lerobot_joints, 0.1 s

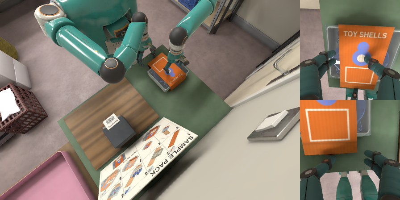R joints 110 19 -85 123 -107 94 38, 293 50 45, 25 -7 -97, 1 -100 7, 70, tips 0 -44 146, 12 43 147, -12 43 146. L joints 92 55 -66 116 -98 93 -10, 437 123 66, 2 4 -100, 0 -100 -4, 69, tips 0 44 145, 12 -43 147, -12 -43 147. Torso joints 413. Base. Camera 690 -235 759, -26 18 -95, 65 76 -4
{"right_j1.pos": 109.9, "right_j2.pos": 19.1, "right_j3.pos": -85.3, "right_j4.pos": 123.3, "right_j5.pos": -107.5, "right_j6.pos": 94.2, "right_j7.pos": 37.5, "right_grip.pos": 55, "right_thumb_x.pos": 0.0, "right_thumb_y.pos": -44.2, "right_thumb_z.pos": 145.7, "right_index_x.pos": 11.5, "right_index_y.pos": 42.8, "right_index_z.pos": 146.5, "right_middle_x.pos": -11.5, "right_middle_y.pos": 42.6, "right_middle_z.pos": 146.4, "left_j1.pos": 92.5, "left_j2.pos": 55.4, "left_j3.pos": -66.4, "left_j4.pos": 115.7, "left_j5.pos": -97.8, "left_j6.pos": 93.2, "left_j7.pos": -10.1, "left_grip.pos": 55, "left_thumb_x.pos": 0.0, "left_thumb_y.pos": 43.9, "left_thumb_z.pos": 145.4, "left_index_x.pos": 11.5, "left_index_y.pos": -42.5, "left_index_z.pos": 146.6, "left_middle_x.pos": -11.5, "left_middle_y.pos": -42.7, "left_middle_z.pos": 146.7, "t1.pos": 413.2, "forward.pos": 0.0, "left.pos": 0.0, "turn_left.pos": 0.0}

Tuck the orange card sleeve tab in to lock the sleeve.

{"right_j1.pos": 103.7, "right_j2.pos": 27.7, "right_j3.pos": -80.6, "right_j4.pos": 126.1, "right_j5.pos": -106.8, "right_j6.pos": 85.0, "right_j7.pos": 31.1, "right_grip.pos": 56, "right_thumb_x.pos": 0.0, "right_thumb_y.pos": -43.8, "right_thumb_z.pos": 145.6, "right_index_x.pos": 11.5, "right_index_y.pos": 43.1, "right_index_z.pos": 146.5, "right_middle_x.pos": -11.5, "right_middle_y.pos": 42.9, "right_middle_z.pos": 146.4, "left_j1.pos": 91.3, "left_j2.pos": 55.9, "left_j3.pos": -66.4, "left_j4.pos": 115.5, "left_j5.pos": -97.7, "left_j6.pos": 92.2, "left_j7.pos": -11.0, "left_grip.pos": 57, "left_thumb_x.pos": 0.0, "left_thumb_y.pos": 46.1, "left_thumb_z.pos": 146.1, "left_index_x.pos": 11.5, "left_index_y.pos": -42.9, "left_index_z.pos": 146.6, "left_middle_x.pos": -11.5, "left_middle_y.pos": -42.8, "left_middle_z.pos": 146.7, "t1.pos": 412.7, "forward.pos": 0.0, "left.pos": 0.0, "turn_left.pos": 0.0}
